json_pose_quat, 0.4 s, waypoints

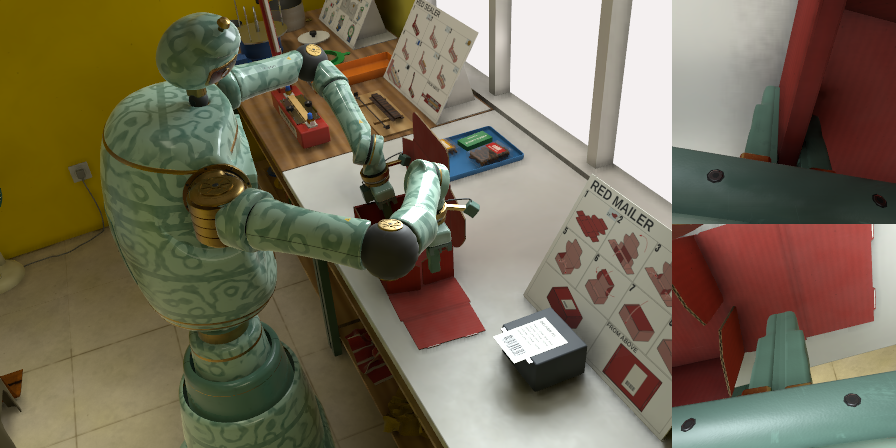R 466 -200 903, 3 0 -100, -1 -100 0, 0. L 460 122 814, 16 -1 -99, 2 -100 1, 9. Base. Camera 109 -1281 1845, 12 81 -58, 96 -24 -13
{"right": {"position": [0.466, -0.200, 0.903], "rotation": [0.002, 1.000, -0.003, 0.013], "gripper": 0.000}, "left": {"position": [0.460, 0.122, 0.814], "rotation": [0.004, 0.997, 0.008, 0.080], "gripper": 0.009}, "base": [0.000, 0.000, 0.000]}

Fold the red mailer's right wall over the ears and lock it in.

{"right": {"position": [0.459, -0.296, 0.863], "rotation": [0.019, 1.000, -0.003, 0.012]}, "left": {"position": [0.457, 0.121, 0.809], "rotation": [0.008, 0.998, 0.007, 0.068], "gripper": 0.000}}
